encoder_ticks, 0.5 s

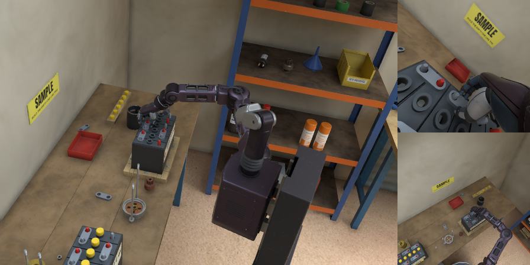R joints 108 61 -112 88 91 -48 12, 575 -299 958, 1 0 -100, 96 28 0, 19, tips 12 23 104, 20 54 105, 5 55 105, -9 36 47, -18 35 43. Torso joints 604. Base. Camera -104 966 2011, 26 -76 -59, -90 -41 13
3277,2746,774,3054,3088,1507,2182,19,12,23,104,20,54,105,5,55,105,-9,36,47,-18,35,43,604,0,0,2048

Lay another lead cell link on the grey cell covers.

3277,2747,774,3055,3088,1507,2182,34,13,15,104,20,62,105,5,62,105,-9,35,51,-17,32,46,604,0,0,2048
